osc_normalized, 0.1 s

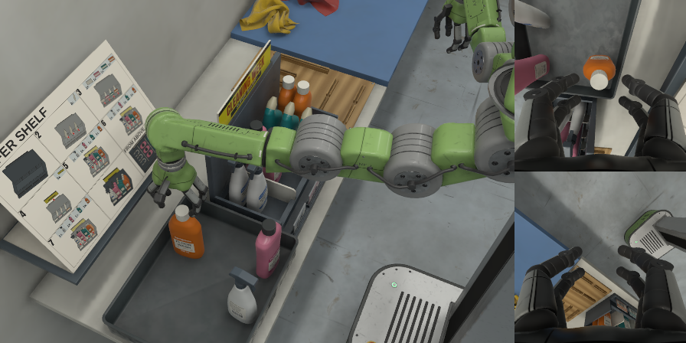R 250 -538 211, 0 0 -100, -70 71 0, 50, tips 18 -33 146, 18 33 147, -18 33 147, -18 -33 146. L 682 308 214, 0 0 -100, 99 12 0, 60, tips 19 38 147, 18 -38 147, -18 -38 146, -18 38 146. Base. Camera 200 914 1311, 26 -55 -79, -91 -42 0

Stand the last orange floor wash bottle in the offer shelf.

[0.000, 0.000, 0.000, 0.000, 0.000, 0.000, 0.21, 0.000, 0.000, 0.000, 0.000, 0.000, 0.000, 0.000, 0.000, 0.000, 0.000, 0.000, 0.000, -0.003, -0.002, -0.030, 0.000, 0.000, 0.000, 0.17, 0.000, -0.038, 0.002, 0.000, 0.042, 0.000, 0.000, 0.042, -0.004, 0.000, -0.038, 0.000, 0.000, 0.000, 0.000]
